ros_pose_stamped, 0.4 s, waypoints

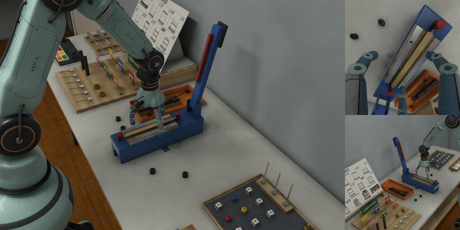R 391 44 127, 0 1 -100, 0 100 1, 117, tips 0 -67 149, 57 33 149, -57 33 149. Base. Camera 13 -769 863, 39 68 -62, 87 -49 0
pose: {position: {x: 0.3913, y: 0.0442, z: 0.1266}, orientation: {x: 0.001, y: 1.000, z: 0.005, w: 0.002}}
gripper: {position: 0.1166}
thumb: {thumb_x: 0.0000, thumb_y: -0.0673, thumb_z: 0.1492}
index: {index_x: 0.0569, index_y: 0.0328, index_z: 0.1493}
middle: {middle_x: -0.0570, middle_y: 0.0329, middle_z: 0.1494}
base: {forward: 0.0000, left: 0.0000, turn_left: 0.000}

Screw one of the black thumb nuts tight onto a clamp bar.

gripper: {position: 0.1421}
thumb: {thumb_x: 0.0000, thumb_y: -0.0797, thumb_z: 0.1467}
index: {index_x: 0.0690, index_y: 0.0394, index_z: 0.1460}
middle: {middle_x: -0.0689, middle_y: 0.0395, middle_z: 0.1461}
